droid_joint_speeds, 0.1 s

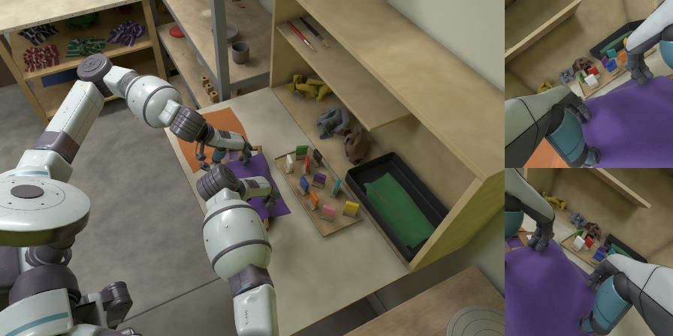R joints 144 38 -94 121 -112 84 -97, 693 -19 55, 0 0 -100, 100 3 0, 60, tips 22 18 153, 30 98 154, 6 98 154. L joints 138 56 -87 125 67 -82 68, 697 164 53, 1 0 -100, -100 3 -1, 62, tips 21 -17 153, 30 -99 154, 6 -99 155. Torso joints 255. Base. Camera 418 -595 1088, 26 55 -80, 90 -43 0

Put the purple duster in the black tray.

[-0.02, -0.01, -0.01, 0.01, -0.03, 0.00, 0.02, 0.50, 0.000, 0.000, 0.000, 0.000, 0.000, 0.000, 0.000, 0.000, 0.000, -0.03, 0.02, -0.01, 0.00, -0.04, 0.03, 0.00, 0.48, 0.000, 0.000, 0.000, 0.000, 0.000, 0.000, 0.000, 0.000, 0.000, 0.000, 0.000, 0.000, 0.00]
